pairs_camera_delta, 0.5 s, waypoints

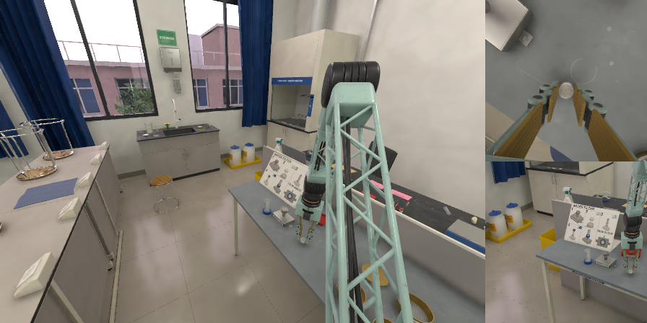R 337 418 975, 0 91 42, 86 21 -46, 30. Camera 829, 0 -91 -41

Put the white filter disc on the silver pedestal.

position x=-53 y=-137 z=+90 rotation rx=-0.1 ry=-5.6 rz=-2.4 grip=-13
